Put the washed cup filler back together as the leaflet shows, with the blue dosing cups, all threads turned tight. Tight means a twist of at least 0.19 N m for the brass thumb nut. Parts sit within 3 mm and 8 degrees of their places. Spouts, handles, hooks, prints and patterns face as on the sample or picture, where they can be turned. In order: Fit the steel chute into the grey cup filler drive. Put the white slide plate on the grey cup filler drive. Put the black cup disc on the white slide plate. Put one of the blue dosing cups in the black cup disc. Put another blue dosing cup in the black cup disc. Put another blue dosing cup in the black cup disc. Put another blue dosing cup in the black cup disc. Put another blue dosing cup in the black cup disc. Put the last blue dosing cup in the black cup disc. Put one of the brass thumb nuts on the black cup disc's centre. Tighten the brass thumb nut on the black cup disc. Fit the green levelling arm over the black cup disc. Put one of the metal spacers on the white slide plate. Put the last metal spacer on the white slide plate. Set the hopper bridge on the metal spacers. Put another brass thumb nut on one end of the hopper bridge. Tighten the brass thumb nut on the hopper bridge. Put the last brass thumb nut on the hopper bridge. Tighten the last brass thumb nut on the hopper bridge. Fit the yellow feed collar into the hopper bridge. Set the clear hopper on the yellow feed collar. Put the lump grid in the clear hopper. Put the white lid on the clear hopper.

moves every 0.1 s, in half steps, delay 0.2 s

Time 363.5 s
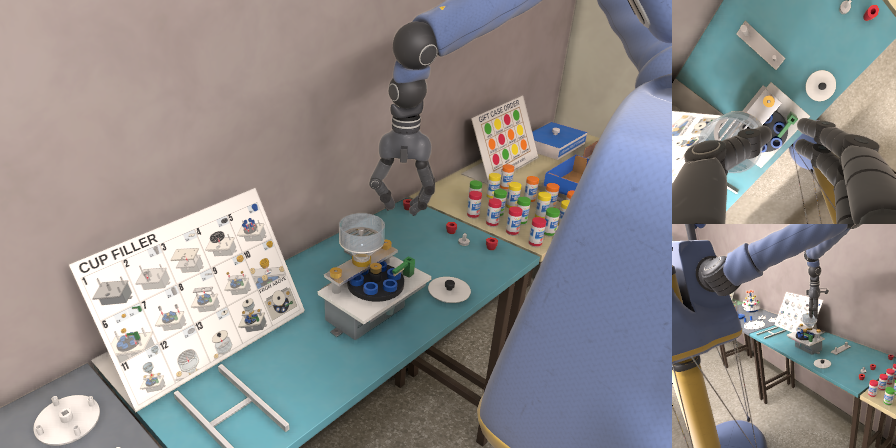C531 R540667556500600499599500485032t500472676i515527678m485526678e636537581

R583546527502498500500e596578518
R571568525
R556580518
R541590512
R531596507e511554511
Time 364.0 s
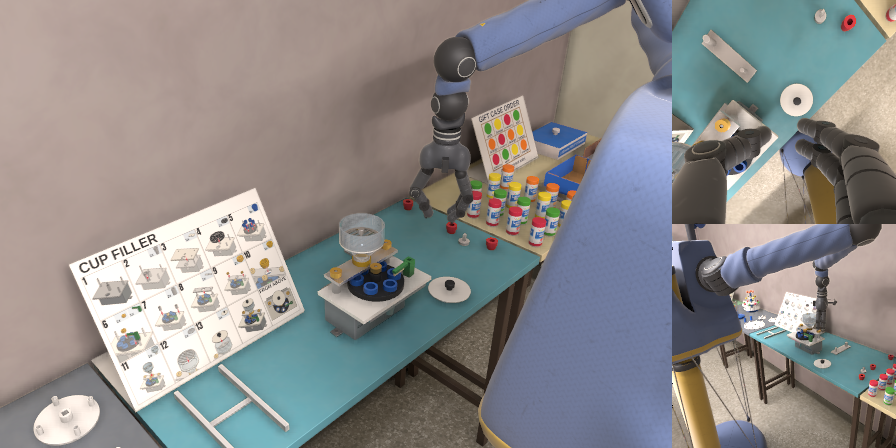C531 R562682564500600499599500486032t500472676i515527678m485526678e658553584

R525598503e499548510
R516598502500498500500
R512596501
R508586499
R504564498e501550508
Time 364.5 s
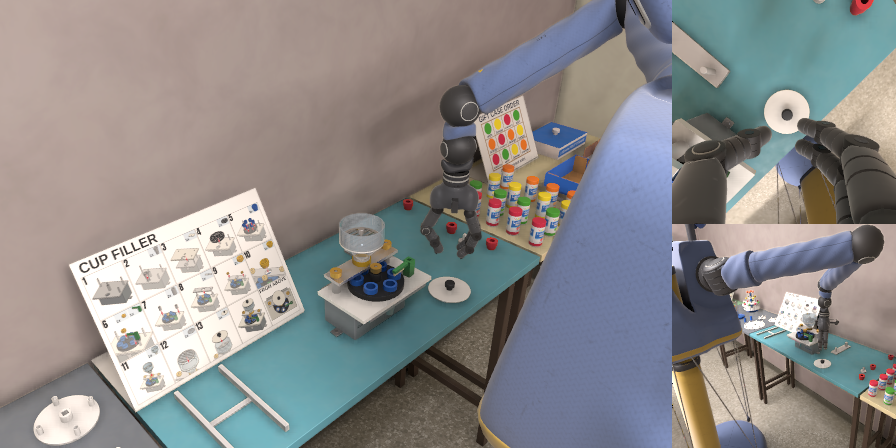C531 R567710566501600499599499486032t500472676i515527678m485526678e657568587

R502540498e513548505
R502518498e510536501
hold
R498496496
hold
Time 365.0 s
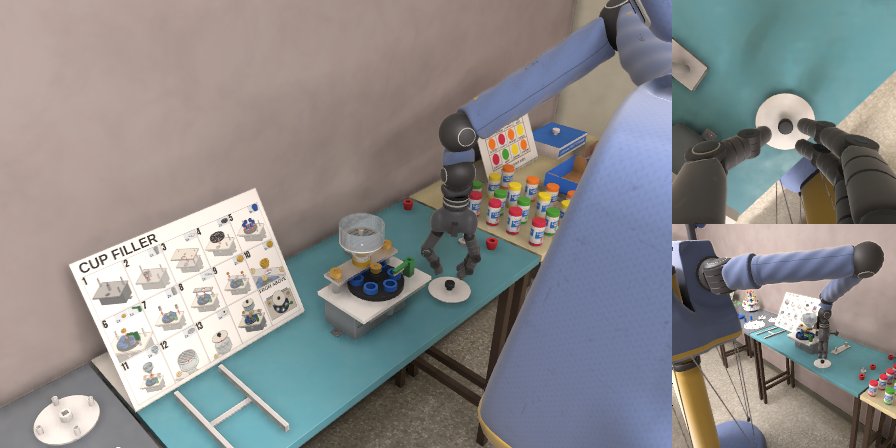C531 R568721566501600499599499486032t500472676i515527678m485526678e656577588

hold
hold
R501514494t500501500i500498500m500499500e510526501
R501528492502498500500t500507498i500494498m500495498e510552501
R501534494t500502500i500498500m500498500e512560501
R502530496t500507498i500494498m500494498
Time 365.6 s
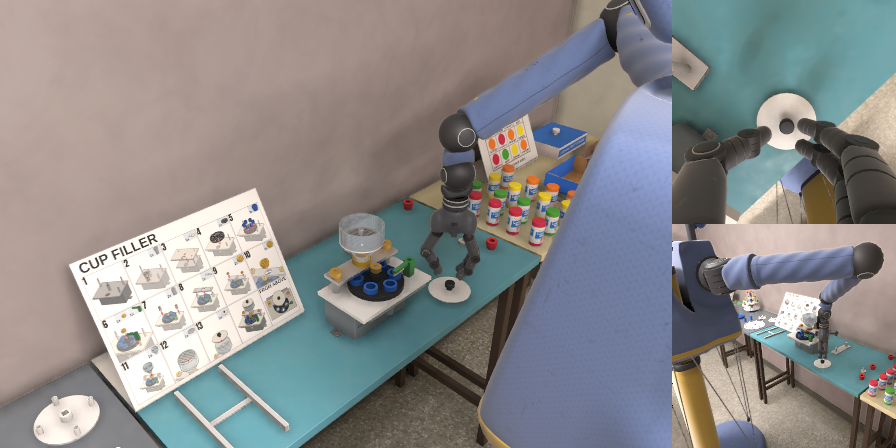C531 R568723565500600499599500487031t500473676i515526678m485526678e657582589

R502522498t500500501i500499500m500500501e512534499
R500518496t500498501i500502501m500501501e508526501
R500508496i500503501
hold
hold
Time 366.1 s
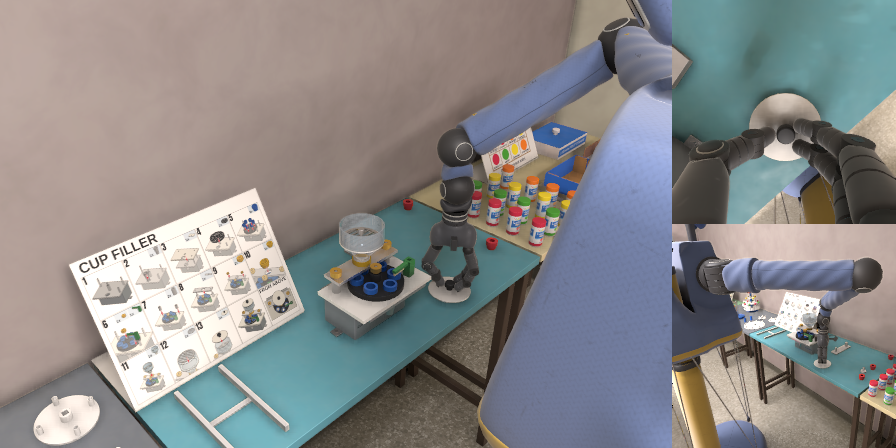C531 R568730565500600500599500487024t500476676i515523678m485523678e658590589

Rt500503500i500496500m500496500
Rt500504500m500495500
Rt500504500i500496500m500495500
Rt500504500i500496500m500495500
Rt500504500i500496500m500495500
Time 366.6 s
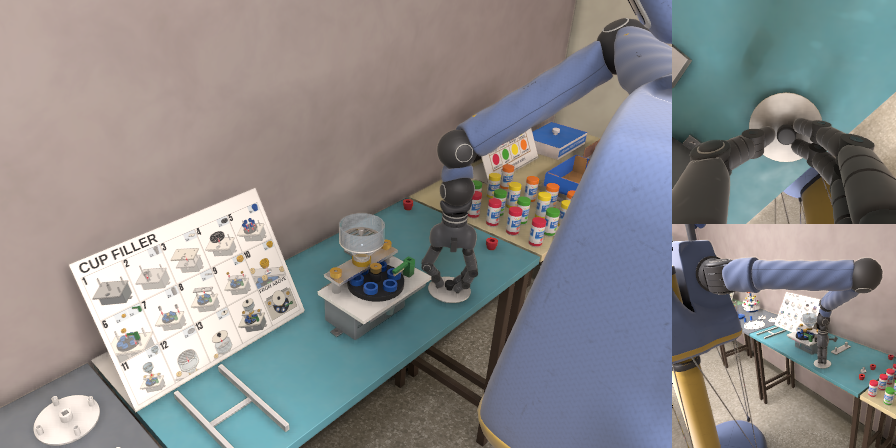C531 R568730565500600500599500487019t500478676i515520678m485520678e658590589

Rt500504500i500495500m500495500
Rt500501500i500499500m500499500
Rt500507497i500495498m500495498
Rt500514494i500490496m500490496
Rt500519491i500485494m500486494
Rt500518492m500486494
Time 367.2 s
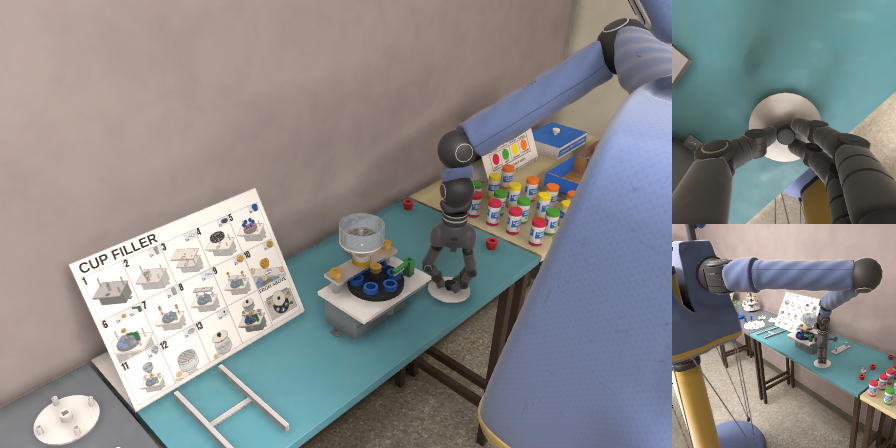C531 R568730565500600500599500487013t500481676i515518678m485516678e658590589

R500496498t500518492m500486494
hold
hold
R500478498
R500454498
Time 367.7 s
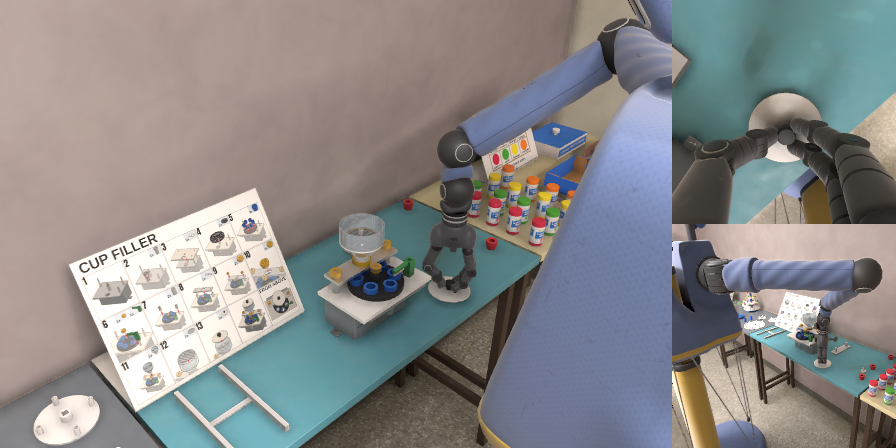C531 R568730565500600500599500487012t500482676i515517678m485515678e658590589

R498426496
R498406496e517458494
R493396495e517448494
R489394495
R485392494502500498500
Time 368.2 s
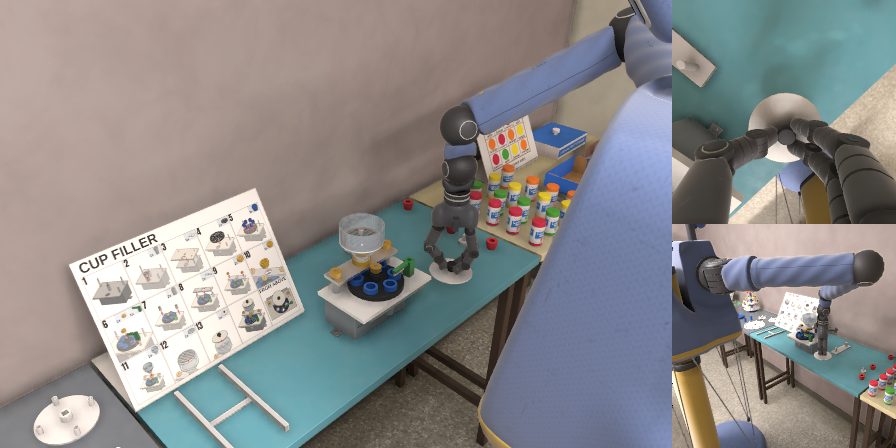C531 R568710565500600500599500487012t500482676i515517678m485515678e663580587

R483394492
R475392491e489448495
R468394487500502498500e481446496
R458400484e468448497
R448408481e453444497
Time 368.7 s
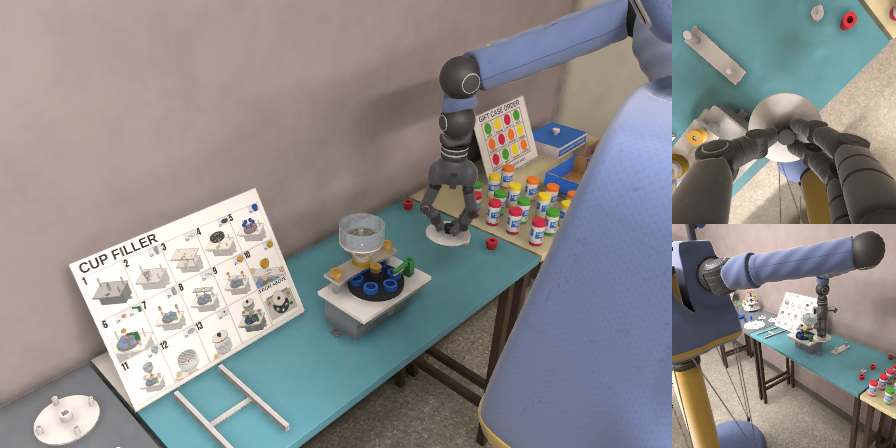C531 R562682563500600501599500487012t500482676i515517678m485515678e662566586

R433420477e431418491
R421436472502500498500e408396484
R408456468e396422485
R402476464e394462491
R402492466e397488495
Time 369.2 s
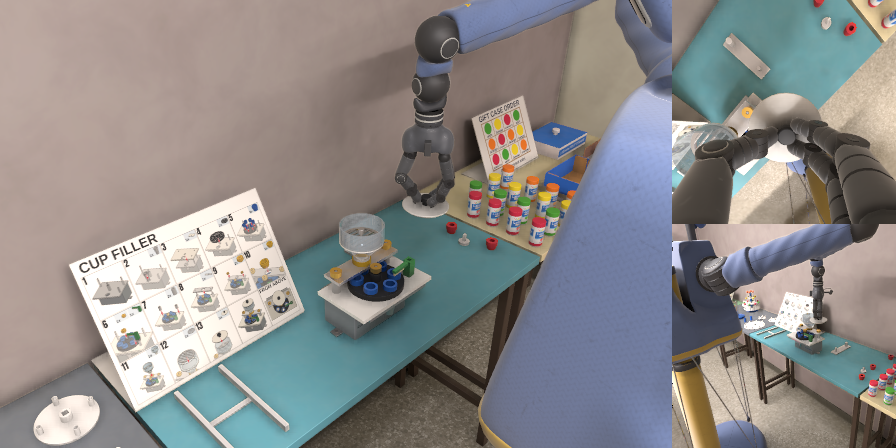C531 R543663557502600502599499486012t500482676i515517678m485515678e640544583

R400498466500500500500e395494493
R406502466e398500491
R414502467e412502489
R437506475
R460508484
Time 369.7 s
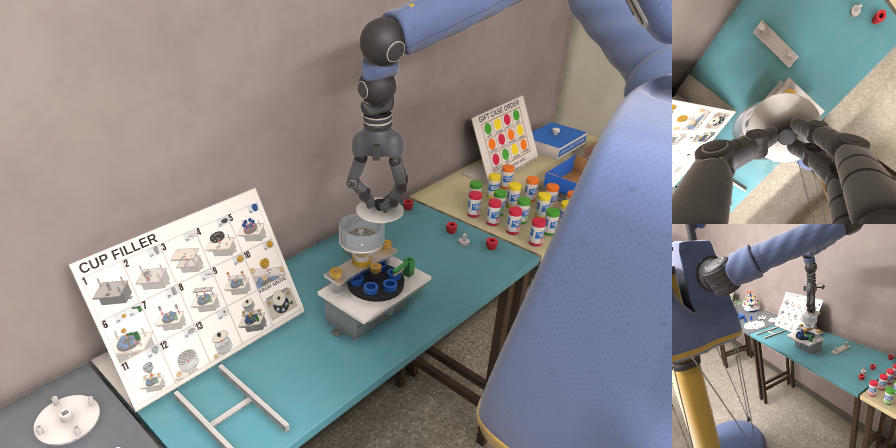C531 R517663548503600502599497486012t500482676i515517678m485515678e610541580

R483504492
hold
hold
hold
R497500494502500500500t500517493i500485494
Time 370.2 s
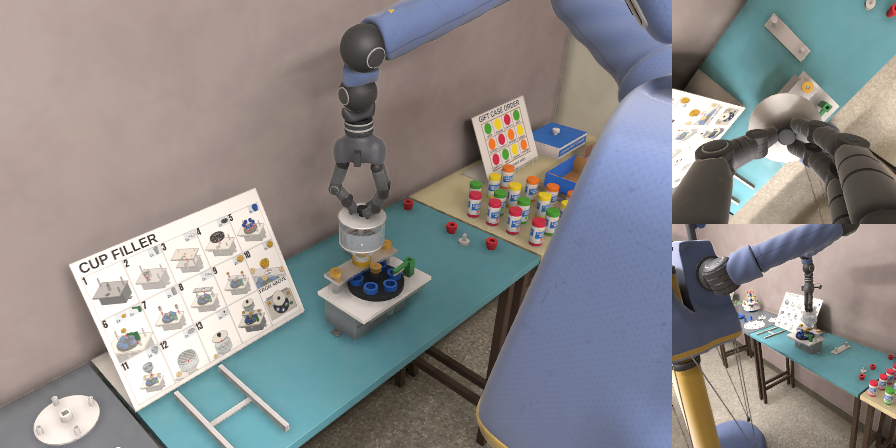C531 R512664547502600502599498486012t500482676i515517678m485515678e605542580

R495506494
R497508494
R500508496
R502508496502500498500
R502508496
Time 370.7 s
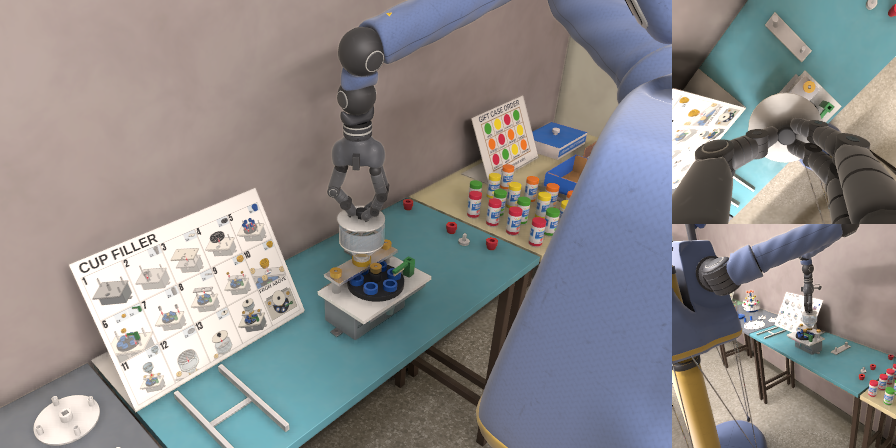C531 R511667546502600503599498486011t500482676i515517678m485515678e603543580

R500508496
R500508498
R500508498
R500508498
hold
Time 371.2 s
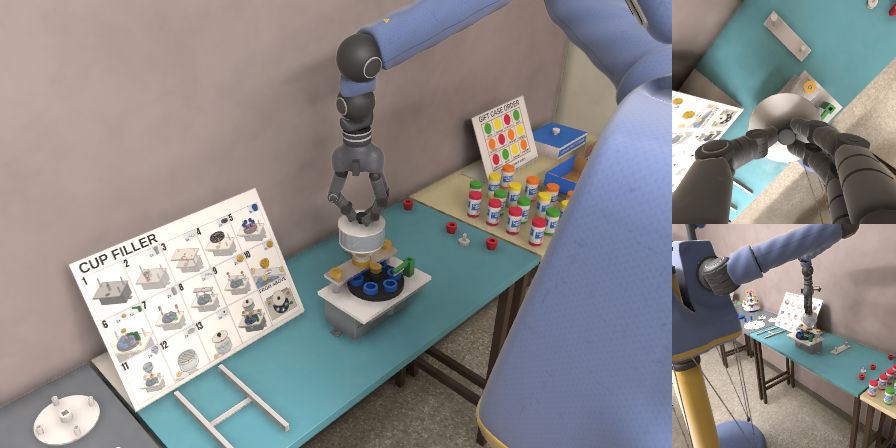C531 R511670546503600503599497486011t500482676i515517678m485515678e602544580

R500496496
hold
hold
hold
hold
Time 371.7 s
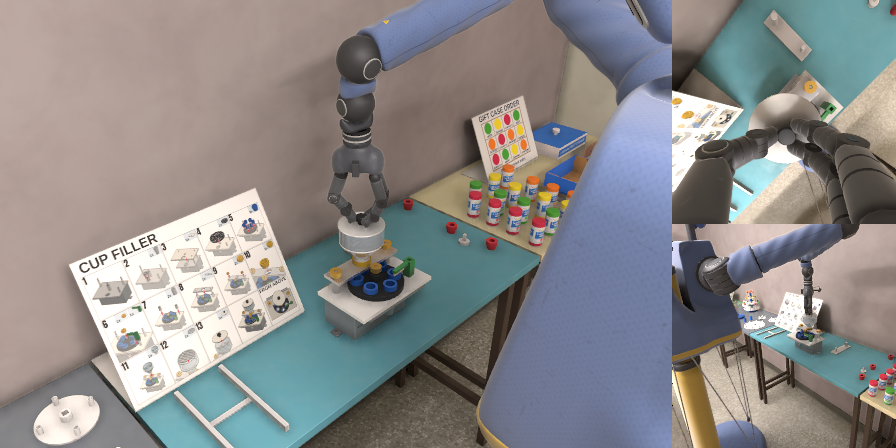C531 R511670546503600503599497486011t500482676i515517678m485515677e602545580

hold
R502498498t500511496i500490496m500491497
Rt500503499i500498499m500498499
R500498496t500499500i500501500m500501500
Rt500498500i500502500m500502500
Rt500497500i500503500m500503500
Rt500495500i500505500m500507500
Rt500493500i500506500m500509500
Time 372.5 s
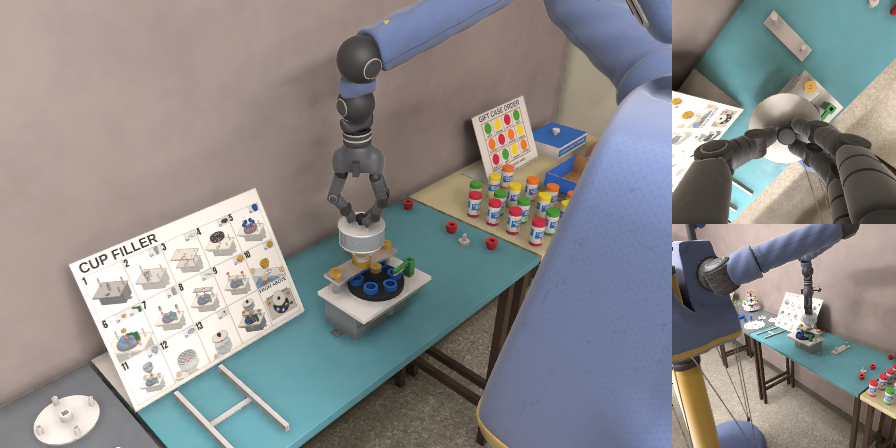C531 R511670546503600503599497486016t500480676i515519678m485517678e602545580

Rt500496500m500507500
Ri500502500m500503500
Rt500499500
hold
hold
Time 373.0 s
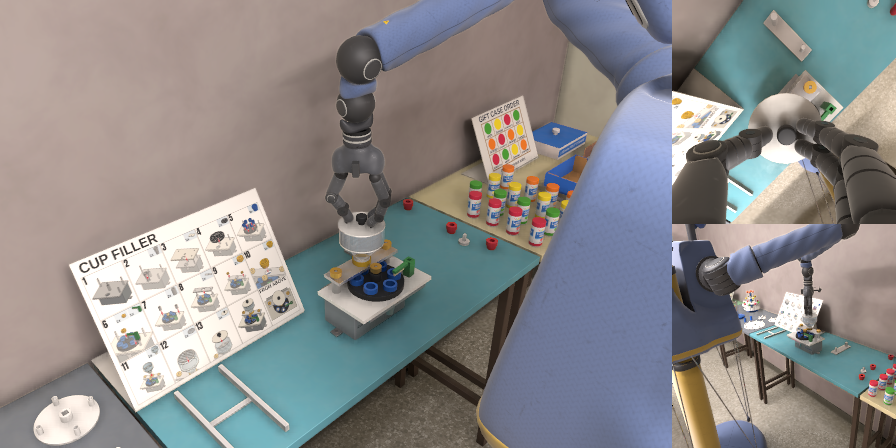C531 R511670546503600503599497486030t500473676i515525678m485526678e602545580

R500480498t500493500i500507500m500506500
R502460496t500485500i500515500m500515500
R503438494t500481500i500519500m500519500e512442481
R507424489e515422472
R520416476m500508500e528436479
R538424462e541458488
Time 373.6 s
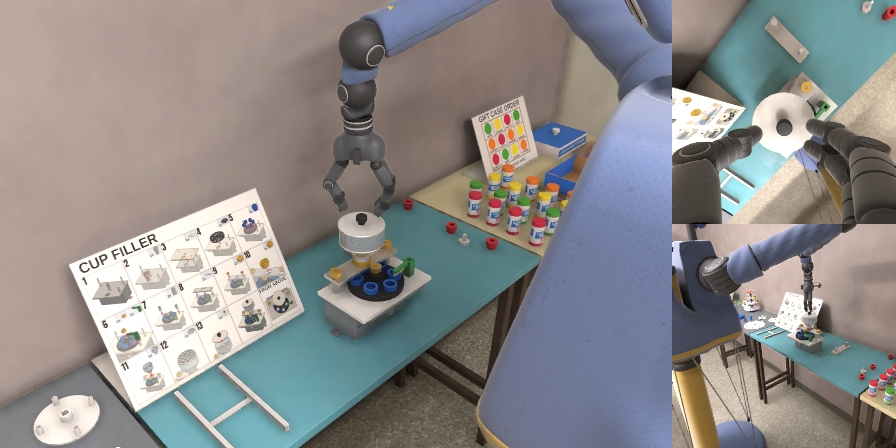C531 R512658546503600503599497486065t500455676i515542678m485542678e604533576

R551444450e543466491
R558460441e540448480
R560474439e536452480
R554482442e531474491
R541488455
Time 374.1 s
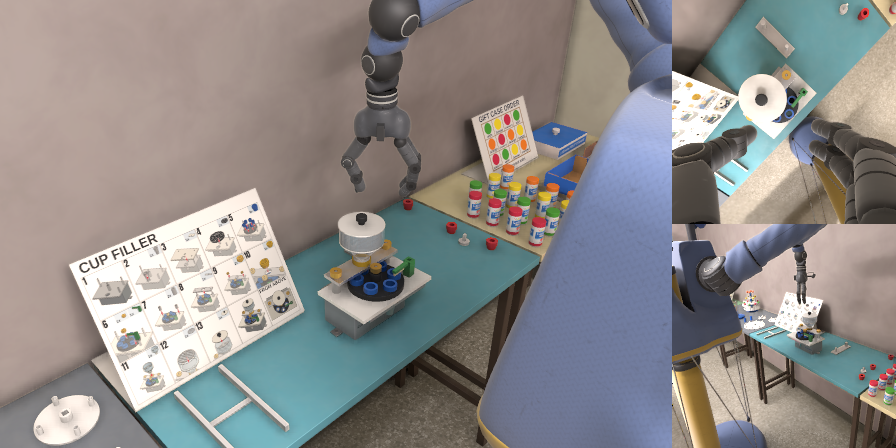C531 R525644533503600504599498486070t500453676i515545678m485545678e615519571

R527492471
R512496485
R503498494
hold
hold
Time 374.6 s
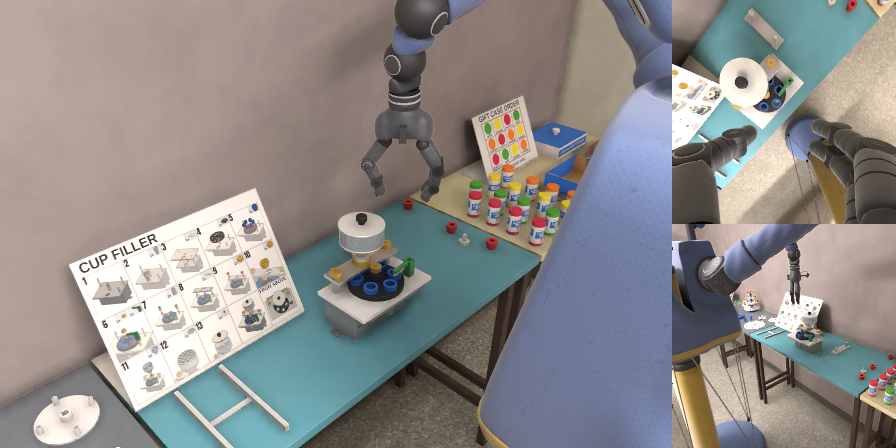C531 R532643526503600504599497486070t500453676i515545678m485545678e619518570

hold
R500498496
hold
hold
hold
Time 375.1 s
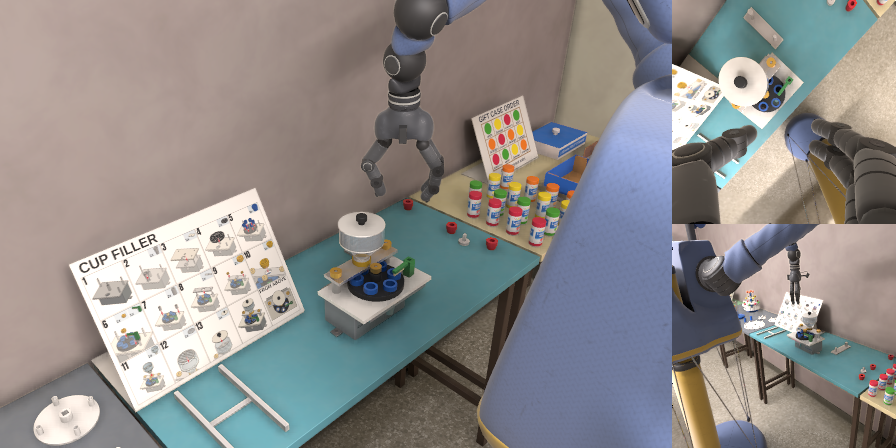C531 R532643526504600503599497486070t500453676i515545678m485545678e619518570

hold
hold
hold
hold
hold
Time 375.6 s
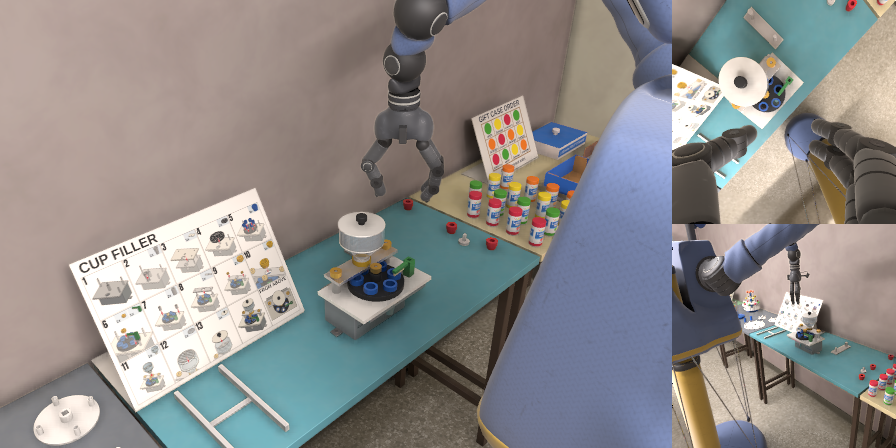C531 R532643526504600503599497486070t500453676i515545678m485545678e619518571

done
